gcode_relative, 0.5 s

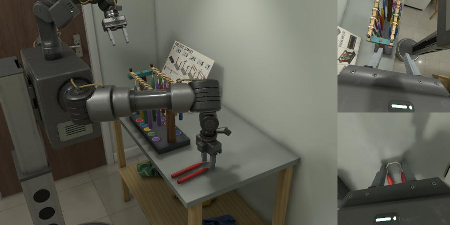R 526 -291 14, 0 0 -100, 8 -100 0, 43. L 417 302 403, -2 -62 -79, -100 5 -1, 58. Base. Camera -143 -1255 904, 40 78 -48, 88 -48 -4

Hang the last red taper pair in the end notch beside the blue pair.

T1 G91 G1 X-4.6 Y-0.1 Z23.5 A0.0 B0.0 C0.0 S41.2
